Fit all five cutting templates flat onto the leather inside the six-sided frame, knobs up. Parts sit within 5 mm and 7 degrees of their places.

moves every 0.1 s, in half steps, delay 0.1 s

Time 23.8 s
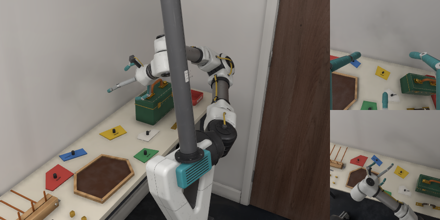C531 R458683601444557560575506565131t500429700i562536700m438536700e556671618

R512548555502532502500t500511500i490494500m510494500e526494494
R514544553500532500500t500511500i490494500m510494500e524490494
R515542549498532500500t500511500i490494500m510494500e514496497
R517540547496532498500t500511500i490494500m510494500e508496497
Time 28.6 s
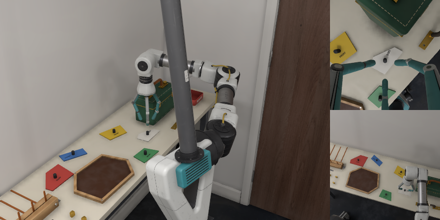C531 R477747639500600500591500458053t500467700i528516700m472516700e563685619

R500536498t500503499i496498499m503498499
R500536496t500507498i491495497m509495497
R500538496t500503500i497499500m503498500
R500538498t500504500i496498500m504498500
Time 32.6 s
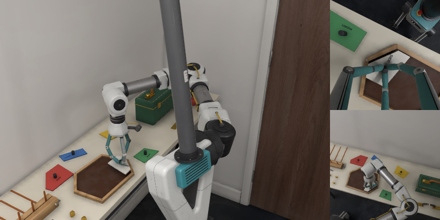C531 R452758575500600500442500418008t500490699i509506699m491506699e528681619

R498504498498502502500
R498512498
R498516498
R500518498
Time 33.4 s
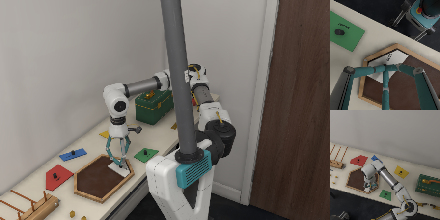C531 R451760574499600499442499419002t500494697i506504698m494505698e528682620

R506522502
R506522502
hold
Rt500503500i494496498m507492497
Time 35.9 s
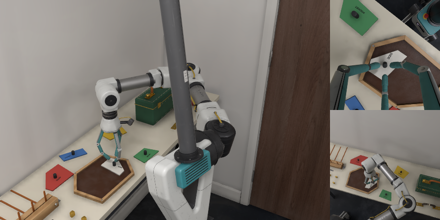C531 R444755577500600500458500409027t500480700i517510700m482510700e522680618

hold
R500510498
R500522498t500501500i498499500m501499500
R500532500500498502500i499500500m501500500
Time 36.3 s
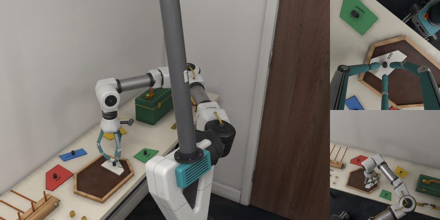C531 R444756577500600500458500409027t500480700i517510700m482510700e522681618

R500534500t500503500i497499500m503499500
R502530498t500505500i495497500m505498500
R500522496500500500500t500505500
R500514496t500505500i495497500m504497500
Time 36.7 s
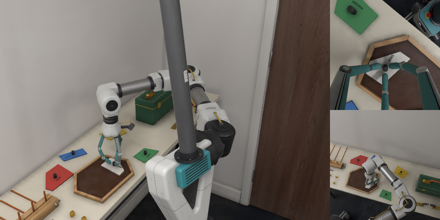C531 R444761578499600500459500409021t500483700i514509700m485509700e523684619

Rt500505500i495497500m504497500
Rt500505500i495497500m504497500
Rt500501500i499499500m501500500
Rt500505498i493496497m507496497
R500498498t500511496i487492494m513492494
R502488498t500515494i482489491m518490492
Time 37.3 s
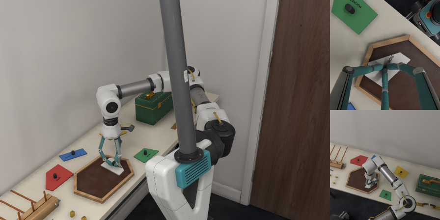C531 R444762578500600500459500409011t500488700i510506700m489506700e523685619

R506476496500502500500
R521472490500506500500t500513495i483490492
R537476485500510500500
R545484485500512500500m517489492
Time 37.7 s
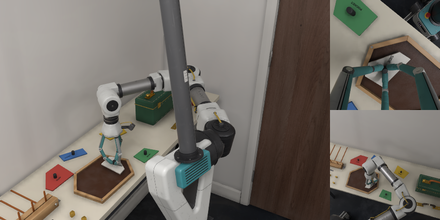C531 R445760577500600500458500409008t500490699i509505699m490506699e524684619

R543492485500510500500
R529496488e522494502
R516498493500504498500
hold
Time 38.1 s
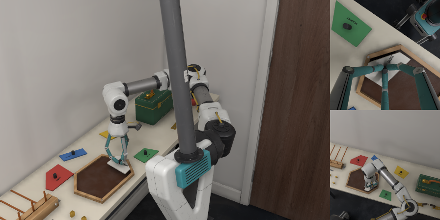C531 R452759575499600500453500412008t500490699i508505699m490506699e529683620

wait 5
R500498498
hold
hold
R498504496502502502500
R496510494502504502500
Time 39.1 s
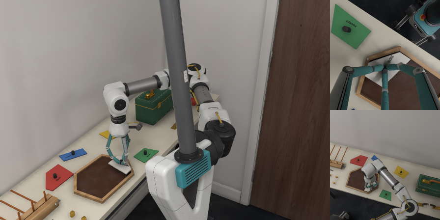C531 R452759575500600500452500412008t500490699i508505699m490506699e529682620

R495514492
R496514494
R498514496
R500512498
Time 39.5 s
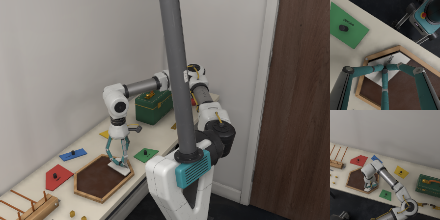C531 R452761575499600500450500413008t500490699i508505699m490506699e528683620

R504508498
R506506500
R506502500i483491492m518490492
hold
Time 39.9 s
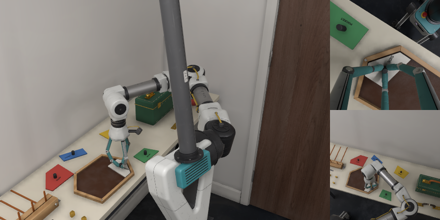C531 R452763575499600501450500413008t500490699i508505699m490506699e528684620

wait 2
Rt500509497i487493495m513493495
R500502498t500503499i496497498m505497498
Rt500499500i501500500m499500500
Rt500499500i501501500m499500500
Rt500498500i501501500m499501500
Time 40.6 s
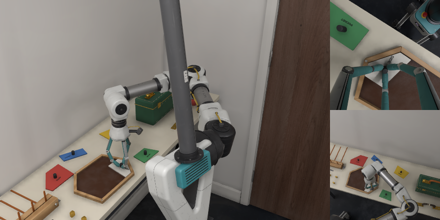C531 R452763575499600501450500413011t500489699i510506699m489507699e529684620

R500498496t500498500i502501500m498501500
R502486496t500494500i506503500m495503500
R504472500500498500500t500493500i508504500m493504500
R515456513500486500500i506503500m495503500
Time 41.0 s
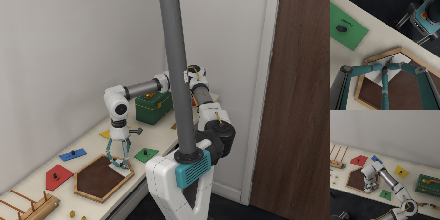C531 R452762575499600501450500413020t500484699i514509699m485509699e529684620

R532448530500470500500m498501500
R552458552500450498500
R571472569500434498500
R580486581500426498500
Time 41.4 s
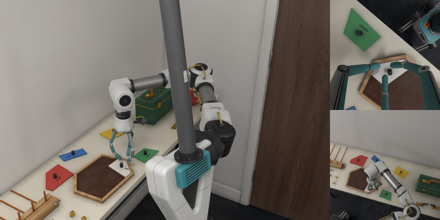C531 R458755581500600500467500406028t500480699i518511699m482511699e535682620

R580494583500424498500e618516500
R573498573500430498500
R562502562500438498500
R547510545502454500500
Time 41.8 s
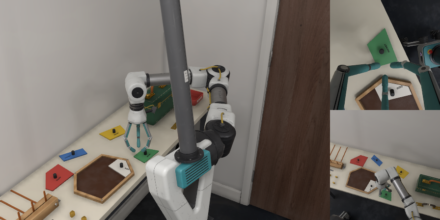C531 R471755594500600499508499400028t500480699i518511699m482511699e554684621

R532516532502466500500
R517514517
hold
R502502500
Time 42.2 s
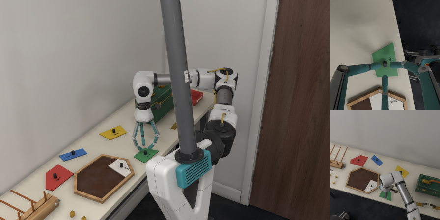C531 R476757600500600500526500403028t500480699i518511699m482511699e562687620

hold
hold
R500508496
R500520496t500501500i498499500m502499500
R500528496t500503500i496497499m505497499
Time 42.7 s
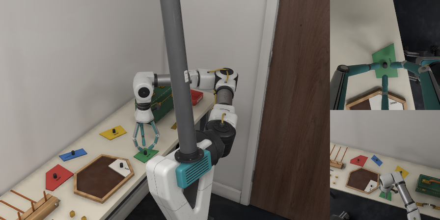C531 R476758600500600500526500404028t500480699i518511699m482511699e562687620

R500530496t500501500i499499500m501499500
R500528498t500504500i497498500m504498500
R502522498i497498501m503498501
R502512498
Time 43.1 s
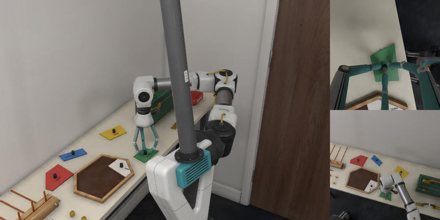C531 R476763600500600500526500404021t500484699i515509699m486508699e562689620

Rt500504500i496498500m504498500
Ri495497500m505497500
Rt500504501m505497500
Rt500499501i499500500m500499500
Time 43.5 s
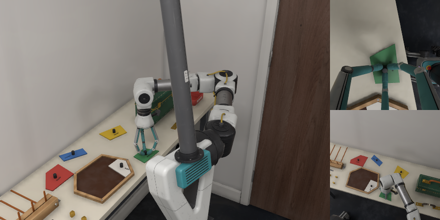C531 R476764600500600500526500404012t500487699i511506699m489506700e562690620

R498496498t500504498i494497497m507496497
R498486498t500510496i487493494m513492494
R494470496t500514494i483490492m518490491
R477452488m517490492
R454444477e452474505
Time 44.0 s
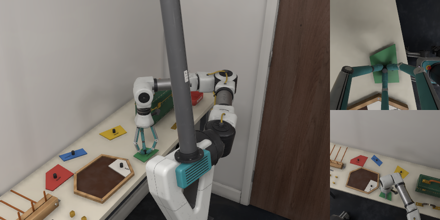C531 R476764600500600500526500404009t500488699i509505699m491505700e562689620

R421452465t500512496e416470508
R397466455e386474506
R380482450e368482501
R374492447e367488495
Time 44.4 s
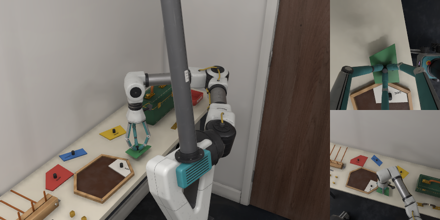C531 R465755595500600500526500404008t500489698i509505699m491505699e550684621

R376496447e367496487
R380498448e374496481
R392502453e388502478
R407508460e410500478
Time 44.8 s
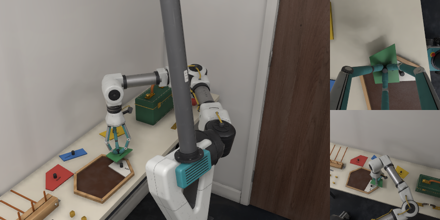C531 R445755587501600500526500404008t500489698i509505699m491505699e527683619

R432516469e435508483
R454520479
R475518488
hold
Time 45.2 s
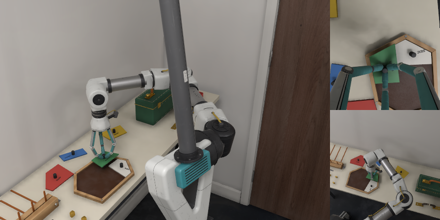C531 R433757582501600500526500404008t500489698i509505699m491505699e514683616

hold
hold
hold
R500504496498502500500
R498510494496502498500
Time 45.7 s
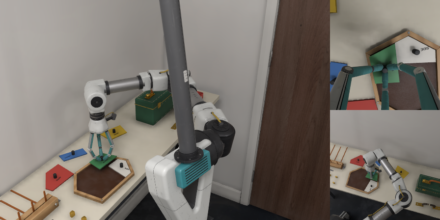C531 R431759582500600500526500404008t500489698i509505699m491505699e512684616

R498512494
R498514496
R500512496
R502510498
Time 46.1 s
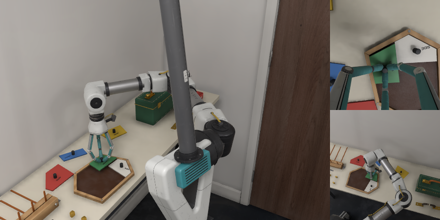C531 R430761581501600498526498403008t500489698i509505699m491505699e512685616

R502508500i485489493m516489493
R502506502
hold
R500500502
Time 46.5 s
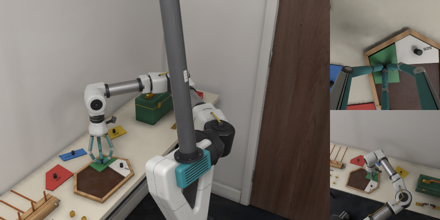C531 R430762581501600498525498403008t500489698i509505699m491505699e512686616

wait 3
R500500498t500509497i488492495m512492495
Rt500503499i496497499m504497499
R500502498t500499500i501500500m499500500
Rt500499500i501501500m499501500
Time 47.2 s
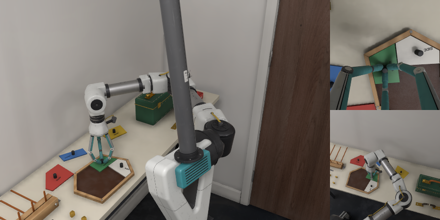C531 R430763582501600498525498403010t500488699i510505699m491506699e512686616

Rt500498500i502501500m498501500
R500498498t500498500i502501500
R500484498t500494500i505503500m493503500
R500468502500498500500i506503500m491504500
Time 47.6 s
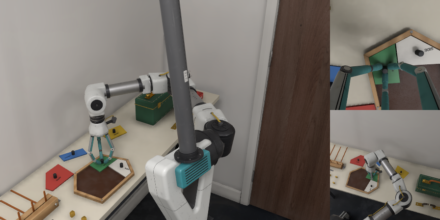C531 R430763582501600498525498403014t500486699i512507699m489507699e512686616

R502452522500484500500t500496501m494503500
R506448550500470500500t500498501
R510460584500450502500i501501500
R512474611500436502500
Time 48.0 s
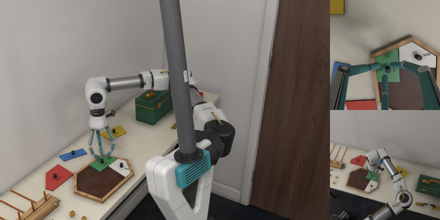C531 R431756587501600498535498406028t500480700i518510699m482510699e514684616

R513486627502426502500
R513494633502422502500
R514496635502420502500
R514498635502418502500
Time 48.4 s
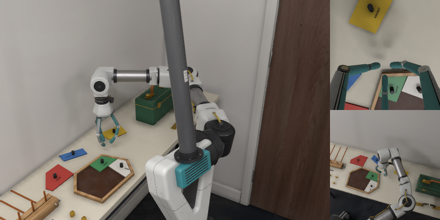C531 R433754608501600499569499428028t500480700i518510699m482510699e520685618

R513498633502420502500
R515498627502422502500
R512498613502430502500
R511502597504440502500
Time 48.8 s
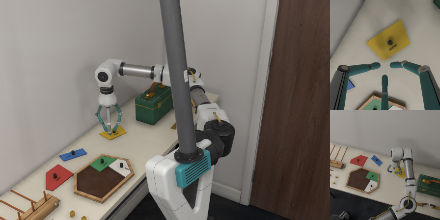C531 R435754627500600499592499460028t500480700i518510699m482510699e523686619

R507510574504454500500
R506516552504468500500
R504514528502482500500
hold
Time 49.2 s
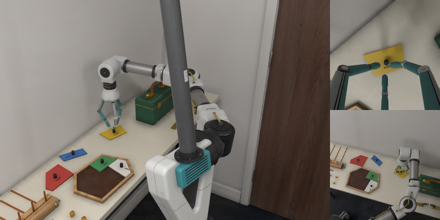C531 R436756642500600500599500489028t500480700i518510699m482510699e523687619

hold
hold
hold
R500508496
R500518496500498500500t500501500i499499500m502499500
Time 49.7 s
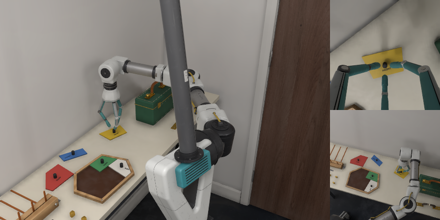C531 R436757644500600500600500492028t500480700i518510699m482510699e523688619

R500528496t500504499i495497499m505497499
R500532496t500502500i498499500m502500500
R500528496t500505500i496498500m504498500e498510500
R500522496i497498501
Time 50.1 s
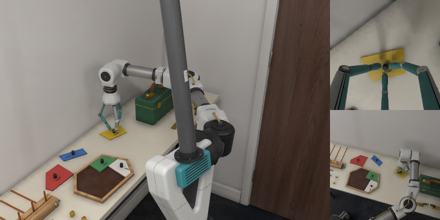C531 R436761643500600500600500492021t500483699i515508699m485508699e523690619

R500512498t500505500m503498500
Rt500505500i496498500m504498500
Rt500505500i495497500
Rt500505500i495497500m504498500
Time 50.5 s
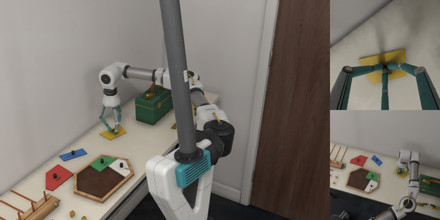C531 R436765643500600500600500492013t500488699i512507700m488507699e523690619

Rt500502499i497498499m502498499
R500496496t500507497i490494495m509495496
R500484496t500512495i484491492m515491493
R501466490t500514495i482490492m517490493
R500448466502498500500t500513495
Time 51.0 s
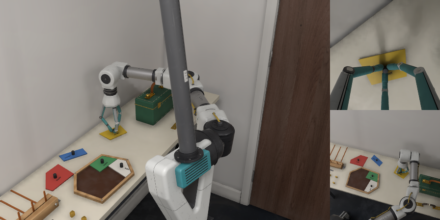C531 R436764643500600500600500492009t500490699i510506699m490506699e523690619

R502440438502496500500m516491493
R499452404500492500500
R501468378500490500500t500508497i488493495m511494496
R502484361500490500500
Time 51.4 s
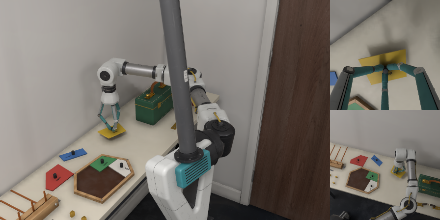C531 R436756633500600501600500495008t500491699i510506699m490506699e524687619

R502492354500490500500i488492495
R502496352498490498500
R500498352498488498500
R500498352498488498500
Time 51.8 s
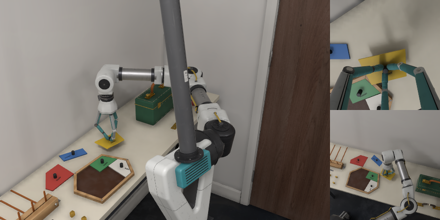C531 R436755610500600501600500501009t500490699i510506699m490506699e525686619

R502498352498488500500e469494492
R502498352498488500500
R502498354500490500500
R502498354500490500500
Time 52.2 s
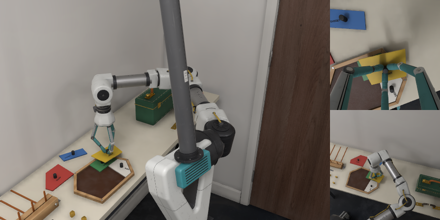C531 R436755586500600501600500508009t500490699i510506699m490506699e520684618

R502498354500490500500
R502498354498488500500
R502498358498488498500
R501502372498490498500
